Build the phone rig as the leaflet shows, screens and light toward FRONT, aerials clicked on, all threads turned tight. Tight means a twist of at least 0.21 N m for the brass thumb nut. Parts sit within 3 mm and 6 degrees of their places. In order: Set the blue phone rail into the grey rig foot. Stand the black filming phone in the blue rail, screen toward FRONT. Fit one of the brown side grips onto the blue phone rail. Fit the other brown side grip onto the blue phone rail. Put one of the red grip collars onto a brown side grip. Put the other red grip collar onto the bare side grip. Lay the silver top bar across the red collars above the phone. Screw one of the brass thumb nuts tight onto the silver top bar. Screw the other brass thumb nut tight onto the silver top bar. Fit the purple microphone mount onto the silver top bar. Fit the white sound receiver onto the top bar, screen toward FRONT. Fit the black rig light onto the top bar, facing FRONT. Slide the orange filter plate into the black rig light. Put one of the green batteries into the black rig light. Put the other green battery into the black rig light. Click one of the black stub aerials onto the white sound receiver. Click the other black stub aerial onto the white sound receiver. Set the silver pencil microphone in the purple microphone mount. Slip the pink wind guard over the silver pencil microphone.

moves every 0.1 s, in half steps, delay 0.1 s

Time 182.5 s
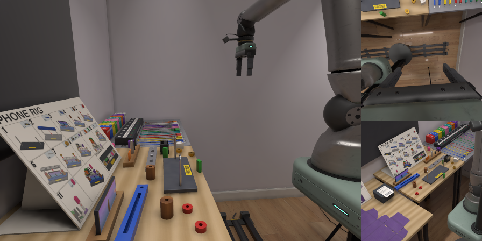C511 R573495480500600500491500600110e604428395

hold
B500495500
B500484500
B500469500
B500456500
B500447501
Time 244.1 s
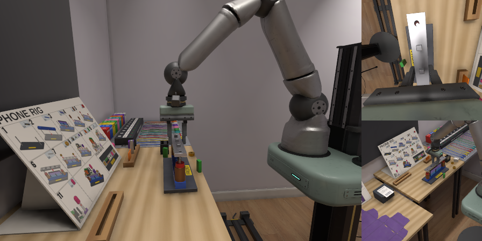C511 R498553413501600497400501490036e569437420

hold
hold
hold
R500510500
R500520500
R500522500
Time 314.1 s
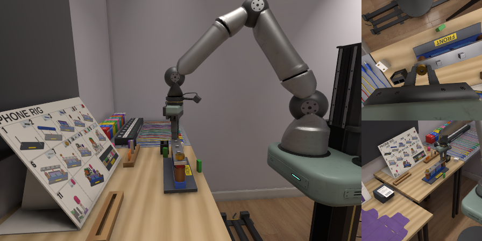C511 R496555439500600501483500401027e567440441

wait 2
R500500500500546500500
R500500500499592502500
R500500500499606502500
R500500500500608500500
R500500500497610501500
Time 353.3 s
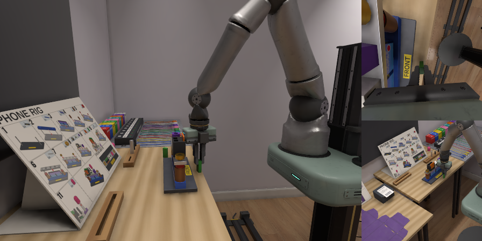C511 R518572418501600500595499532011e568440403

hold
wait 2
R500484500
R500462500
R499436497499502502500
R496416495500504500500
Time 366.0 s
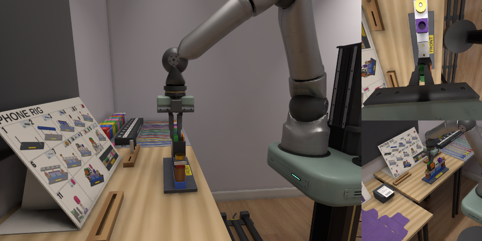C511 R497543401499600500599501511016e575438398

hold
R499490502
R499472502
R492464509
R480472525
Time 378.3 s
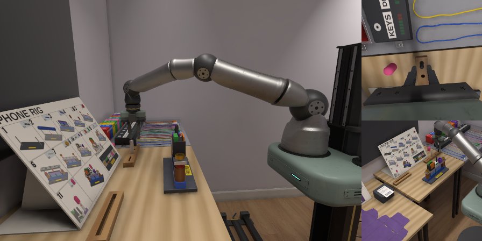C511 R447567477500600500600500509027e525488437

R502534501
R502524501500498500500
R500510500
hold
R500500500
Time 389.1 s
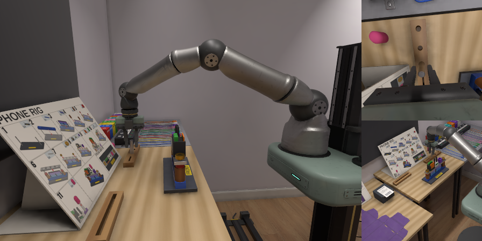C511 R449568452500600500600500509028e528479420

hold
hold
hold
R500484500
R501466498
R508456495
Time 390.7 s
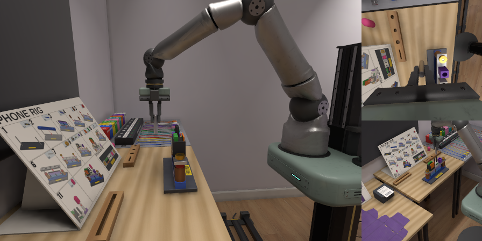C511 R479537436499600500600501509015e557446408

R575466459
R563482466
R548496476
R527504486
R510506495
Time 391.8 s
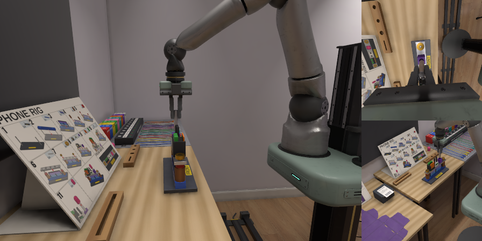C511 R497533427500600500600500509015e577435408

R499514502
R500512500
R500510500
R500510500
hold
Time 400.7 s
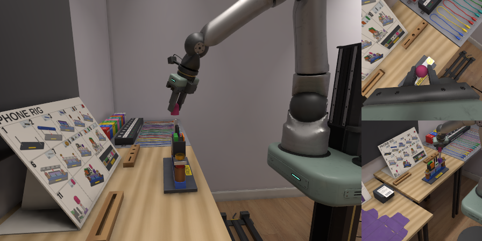C511 R496526429467591527563500577029e594429410

hold
hold
R500508500
R502514501
R500514500
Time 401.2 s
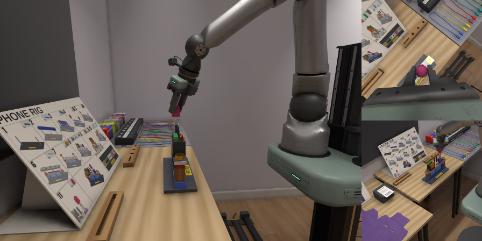C511 R496527428468591527563500577029e594429410

R500512500
R500510500
R500508500
R498506499
hold
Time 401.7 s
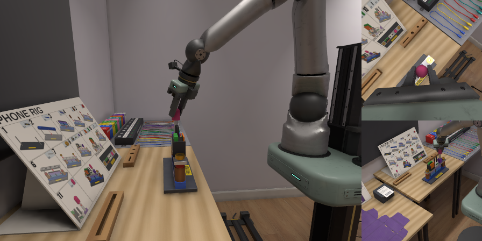C511 R496530428467591527563500577029e592430408

R500500500
hold
R500502500
R500512500
R500520500
R500524500
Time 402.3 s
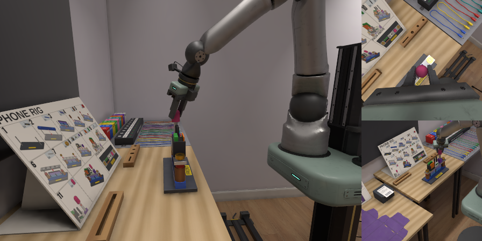C511 R496532428468591527564500577029e591430407

R500522500
R500512500
hold
hold
hold
R500500500500500500510
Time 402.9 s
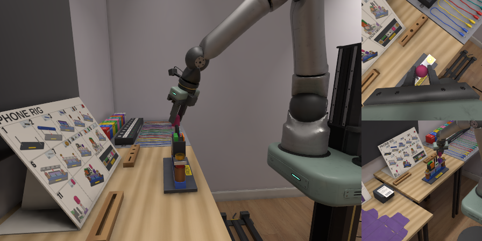C511 R496536428467591527563500577029e589431405

R500500500500500500509
hold
hold
R500490500
R500470500
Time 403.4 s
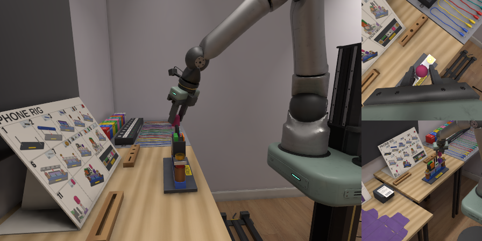C511 R496536428468591527563500577038e589431405

R502458501498500499500
R503458499496500495500
R513460498491500488540
R529458495482500479540
R545456492478500475540
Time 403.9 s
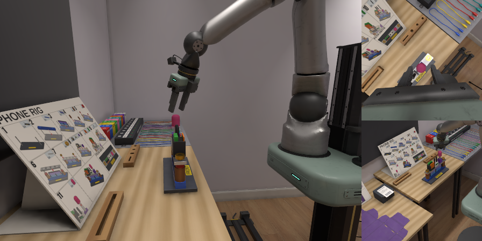C511 R498525428474594522563500577062e594429411

R555454492477500472533
R552462492477500472500
R536478494480500476500
R519492495484500483500
R508500498492500490500
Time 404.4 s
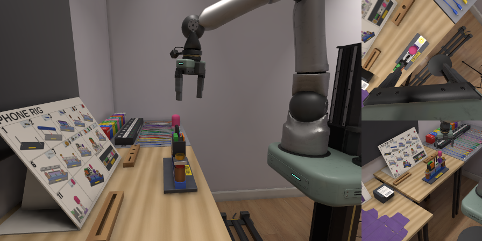C511 R510515426497600502563500577110e598427418

R503502499
hold
hold
hold
hold
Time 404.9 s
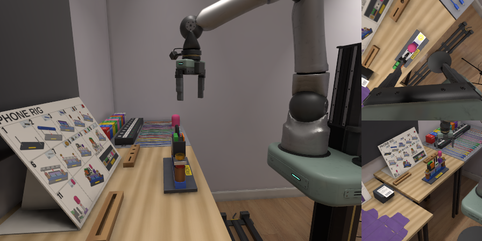C511 R511515426500600500563500577110e596428417

hold
hold
hold
hold
hold
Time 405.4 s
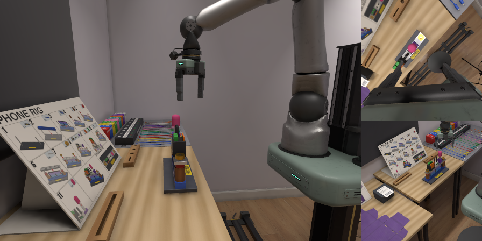C511 R511515426500600500563500577110e596428417

done
